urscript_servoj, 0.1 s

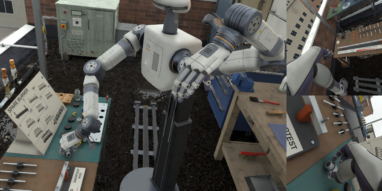R joints 61 -2 -104 60 27 -77 80, 580 14 886, -2 -35 -94, 100 -5 -1, 17, tips 15 24 124, 15 69 125, 6 43 74, -10 40 66, -22 39 60. L joints 39 125 -14 94 125 -79 -5, 348 535 1494, 0 0 -100, -100 0 0, 96, tips 15 12 123, 21 -106 124, 4 -106 125, -13 -107 122, -28 -104 102. Torso joints 879. Base. Camera 799 984 1832, -47 -72 -52, -87 49 10
servoj([1.0674, -0.0340, -1.8140, 1.0528, 0.4778, -1.3455, 1.3979]) # right
rq_move(211) # right
set_thumb([0.015, 0.024, 0.124]) # right
set_index([0.015, 0.069, 0.125]) # right
set_middle([0.006, 0.043, 0.074]) # right
set_ring([-0.010, 0.040, 0.066]) # right
set_little([-0.022, 0.039, 0.060]) # right
servoj([0.6886, 2.1823, -0.2382, 1.6337, 2.1809, -1.3823, -0.0851]) # left
rq_move(0) # left
set_thumb([0.015, 0.012, 0.123]) # left
set_index([0.021, -0.106, 0.124]) # left
set_middle([0.004, -0.106, 0.125]) # left
set_ring([-0.013, -0.107, 0.122]) # left
set_little([-0.028, -0.104, 0.102]) # left
set_torso([0.879])
set_base([0.000, 0.000, 0.0000])

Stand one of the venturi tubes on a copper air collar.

servoj([1.0235, -0.0438, -1.7786, 1.0106, 0.4255, -1.3288, 1.3791]) # right
rq_move(202) # right
set_thumb([0.015, 0.022, 0.124]) # right
set_index([0.015, 0.071, 0.125]) # right
set_little([-0.021, 0.039, 0.060]) # right
servoj([0.6917, 2.1813, -0.2419, 1.6357, 2.1796, -1.3811, -0.0852]) # left
set_torso([0.880])
set_base([0.000, 0.000, 0.0002])
